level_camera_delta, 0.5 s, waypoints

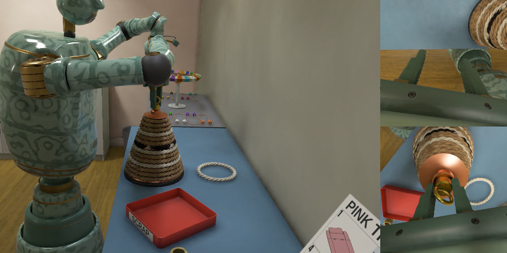R -112 311 1209, 0 100 0, 40 0 91, 28. L -139 230 1445, 0 100 0, -15 0 -99, 58. Base. Camera 598, 2 31 95, 100 -6 0

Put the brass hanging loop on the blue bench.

R499498499499377500489 L500500500 B500500500
